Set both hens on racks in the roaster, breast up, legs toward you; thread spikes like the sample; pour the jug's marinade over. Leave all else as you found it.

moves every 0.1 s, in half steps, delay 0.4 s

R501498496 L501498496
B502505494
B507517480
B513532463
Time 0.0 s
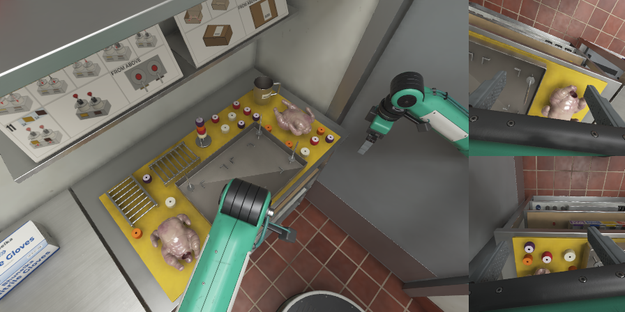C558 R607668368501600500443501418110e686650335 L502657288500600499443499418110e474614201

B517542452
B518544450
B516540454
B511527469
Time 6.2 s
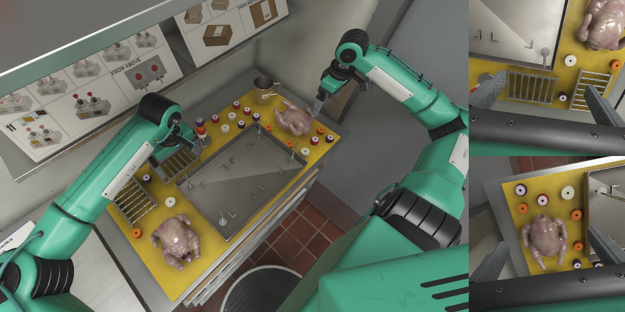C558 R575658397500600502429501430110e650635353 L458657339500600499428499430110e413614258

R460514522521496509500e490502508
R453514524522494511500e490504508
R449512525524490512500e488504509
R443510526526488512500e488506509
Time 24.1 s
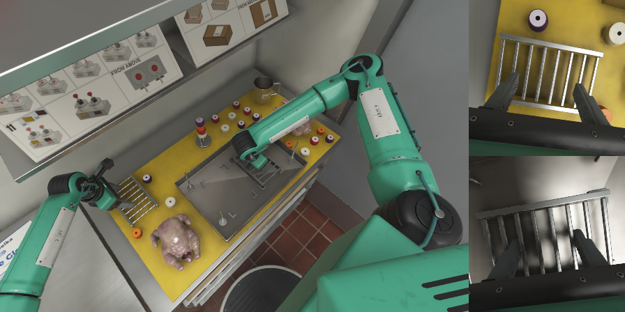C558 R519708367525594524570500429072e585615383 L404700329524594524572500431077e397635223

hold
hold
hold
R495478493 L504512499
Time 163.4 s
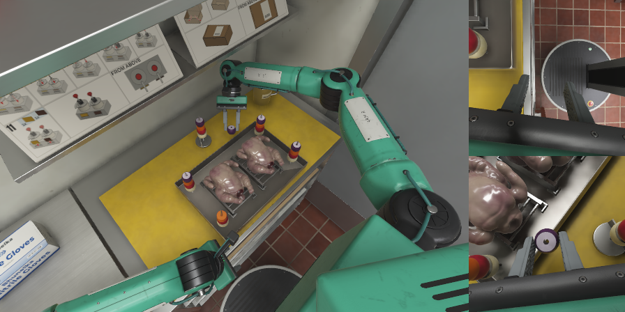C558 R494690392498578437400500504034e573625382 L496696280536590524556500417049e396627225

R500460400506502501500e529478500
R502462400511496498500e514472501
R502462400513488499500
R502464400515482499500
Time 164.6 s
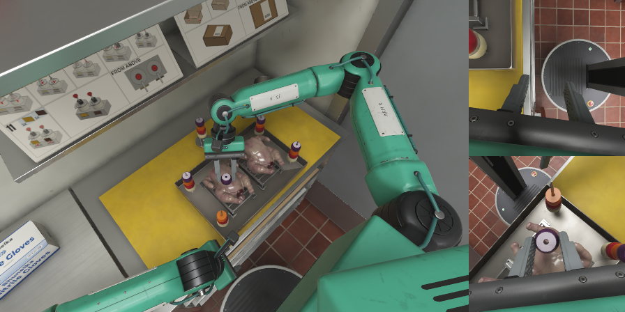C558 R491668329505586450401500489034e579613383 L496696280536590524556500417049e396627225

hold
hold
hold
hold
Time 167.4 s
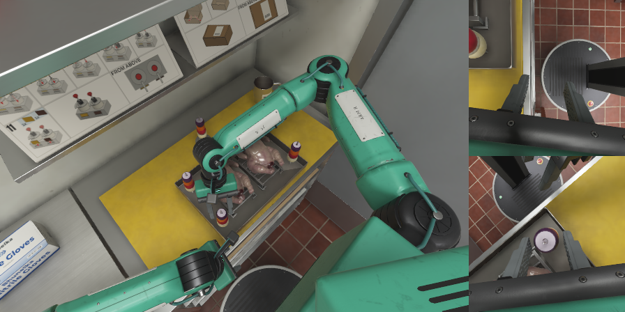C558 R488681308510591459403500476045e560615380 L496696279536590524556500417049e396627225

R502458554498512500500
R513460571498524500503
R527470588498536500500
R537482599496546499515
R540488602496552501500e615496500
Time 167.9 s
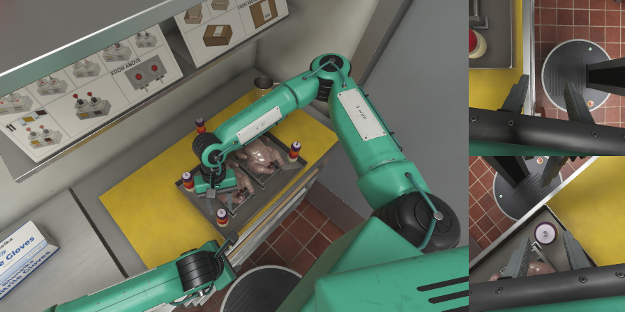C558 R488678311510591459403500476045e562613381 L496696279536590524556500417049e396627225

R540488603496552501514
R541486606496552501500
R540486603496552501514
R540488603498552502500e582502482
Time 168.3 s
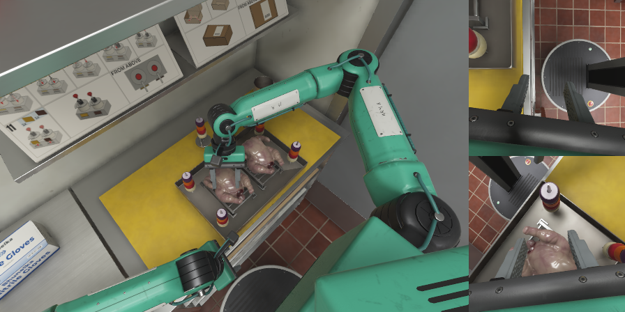C558 R492672329500590456400500501061e581612383 L496696279536590524556500417049e396627225

R540488605498552502514e579498479
R540488603498552502500
R541492606498554502507
R540490605500552502500
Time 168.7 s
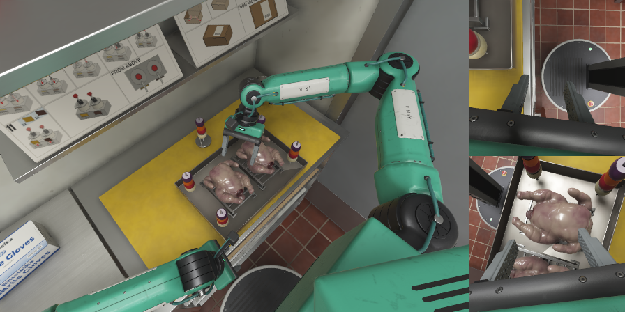C558 R501670352481588456408500539089e604612380 L496695280536590524556500417049e396627225

R540494605500552502500
R541496608500552502500
R541498608499552504500
R541500608499552504500e522496486
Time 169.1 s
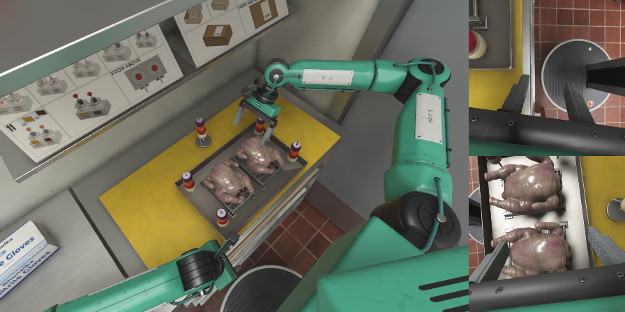C558 R510668375464587465430500572110e620613375 L496696280536590524556500417049e396627225

R543502608499552504500
R543508608501552504500
R543520606502552502500
R542532604502550502500
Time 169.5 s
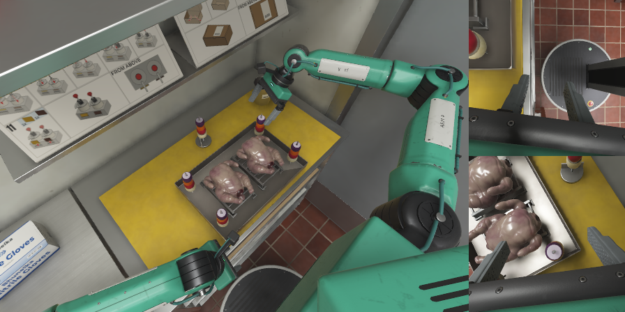C558 R519667399452585480463501593110e630614370 L496696280536590524556500417049e396627225

R541542600502548502500
R540552595503546503500
R538556587503542503500
R530546566503534503500
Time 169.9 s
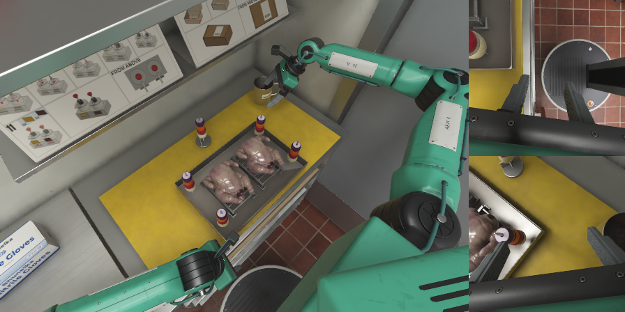C558 R528670423446584500501501600110e633615368 L496696280536590524556500417049e396627225

R520534546502524500500
R509516523502512500500
hold
hold
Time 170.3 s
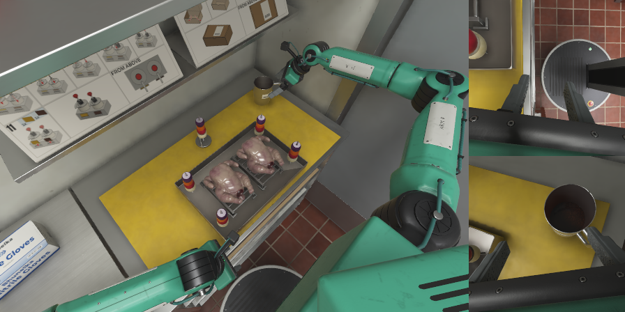C558 R537681444447583518534501594110e632617369 L496696280536590524556500417049e396627225

hold
R499498496
hold
R497498495
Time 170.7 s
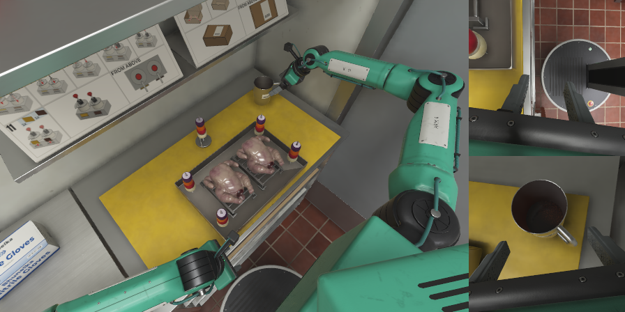C558 R540685451448582525544500590110e630618370 L496696280536590524556500417049e396627225

hold
hold
R499496496
hold
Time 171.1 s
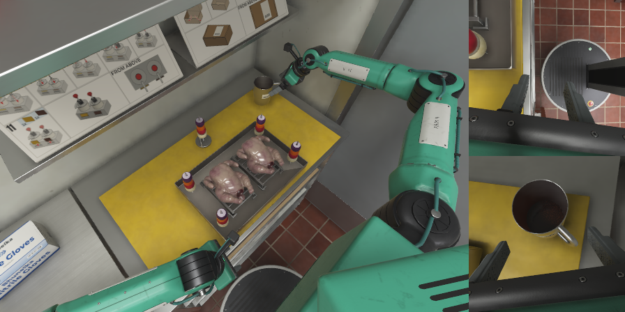C558 R539686451448582525544500590110e630618370 L496696280536590524556500417049e396627225

hold
R483508502e476498513
R468520507e461500520
R459532511
R464542512500502498500
R468544513
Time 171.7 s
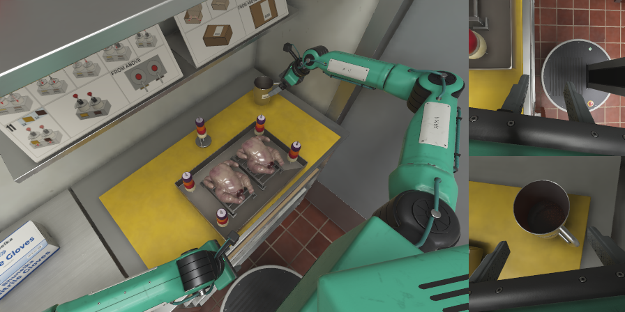C558 R539685450448582525544500590110e630618370 L496696280536590524556500417049e396627225

R471542512
R475538509
R478530507502500500464
R487516503
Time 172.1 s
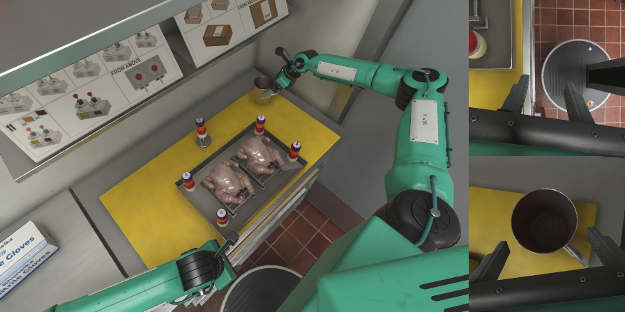C558 R532693453449582525544500590110e621619374 L496696280536590524556500417049e396627225

R496504499500500500500
hold
R499496496
hold
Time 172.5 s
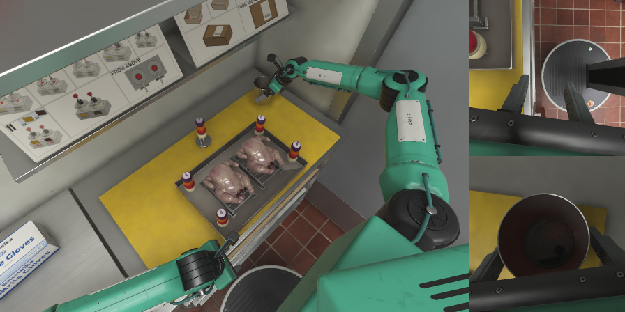C558 R526701456449582525544500590107e613623377 L496696280536590524556500417049e396627225

R499496496500500500491
hold
hold
R499482496
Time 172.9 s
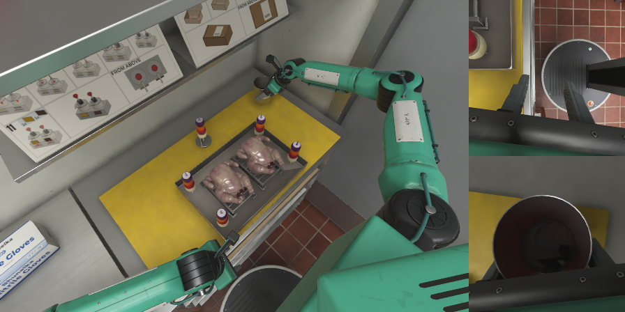C558 R525702456449582525544500590082e612624377 L497696280536590524556500417049e396627225

R500466490
R506448473496502499500
R514438450490502500500
R517432436486502499500
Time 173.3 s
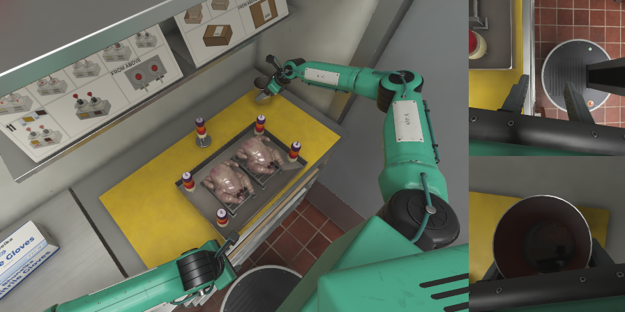C558 R525702456449582525544500590082e612624377 L496696280536590524556500417049e396627225

R516432428484502498500
R513432425484502498500
R513434425484502498500
R513434425482502498500e531480482
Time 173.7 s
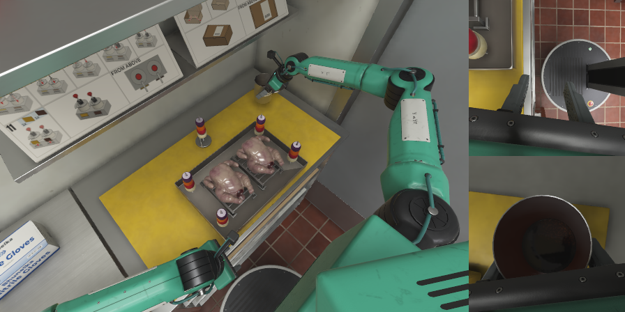C558 R526694451449583522545503589082e618620376 L496696280536590524556500417049e396627225

R511432425482502498500
R507430424482500498500
R507432424482500498500
R507432424482502498500
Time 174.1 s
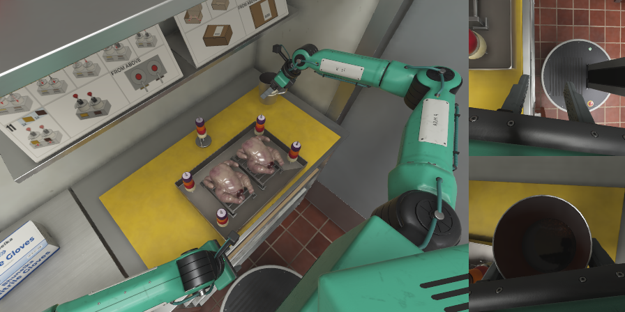C558 R530680436451586514547513587082e628615371 L496696280536590524556500417049e396627225

R504436421482500498500
R501446414482500500500
R499456407480500499500
R496474401478500499500
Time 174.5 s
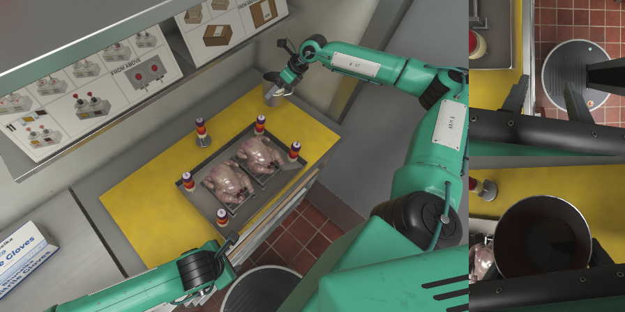C558 R532667421453588503548523585082e635613367 L496696280536590524556500417049e396627225

R492492402478498499500
R488510401477498501500
R485520404477498501500
R483526406478498499500
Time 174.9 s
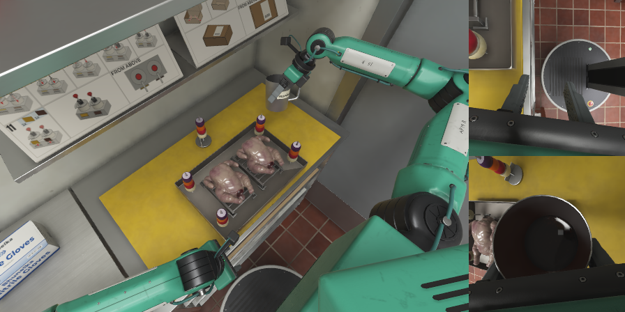C558 R532656404454588492549534580082e640612364 L496696280536590524556500417049e396627225

R481530405480498499500
R478530407479498501500
R476528408479498501500
R477526413481498502500
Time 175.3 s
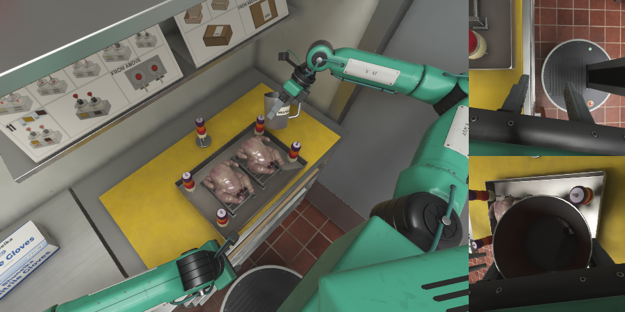C558 R530658384454586477549546574082e642614362 L496696280536590524556500417049e396627225

R479524421483498502500e483496512 Le498500500
R483518439485498501500
R487508460492498500500
R495504476496498501500
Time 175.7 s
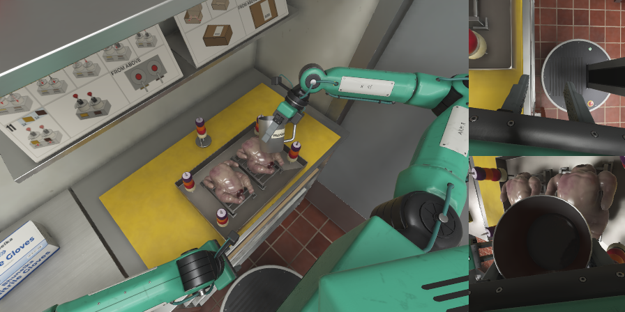C558 R525665364454581464548557567082e641615363 L496696280536590524556500417049e396627225

hold
hold
hold
R498496498
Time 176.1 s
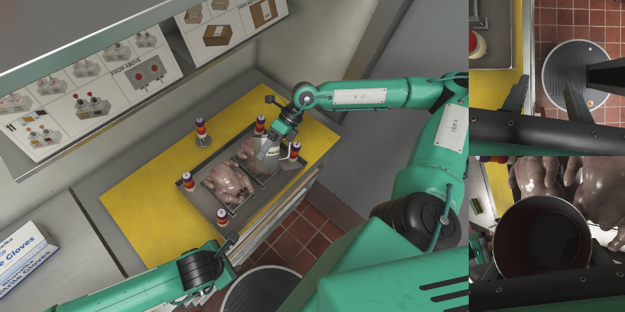C558 R521669351454577455546564562082e638614365 L496696280536590524556500417049e396627225

hold
hold
hold
hold
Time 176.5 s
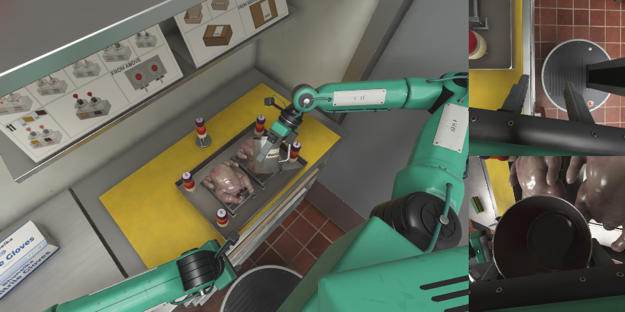C558 R521670351454576455546564561082e638615365 L497696280536590524556500417049e396627225

hold
hold
hold
hold
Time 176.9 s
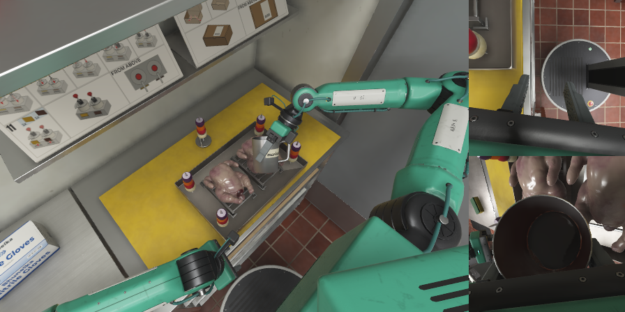C558 R521670351454576455546564561082e638614365 L496696280536590524556500417049e396627225

R498494498482500498500
R496494501464502498500
R493496503460502497500
R493498503466500498500
